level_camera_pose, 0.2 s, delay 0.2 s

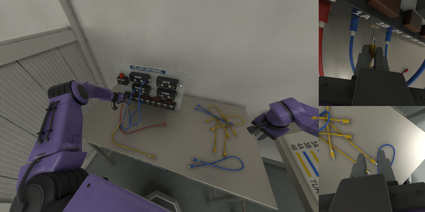R 478 470 260, 25 96 11, 42 0 -91, 25. L -235 601 624, 63 70 35, 78 -58 -26, 13. Base. Head 20 46. Camera 692, 0 72 70, 100 0 0
R620617315525596511542500409025 L441650406563570535578442474013 B500500500 E500500

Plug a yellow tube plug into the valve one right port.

L447656410563569535578443475000 E499500
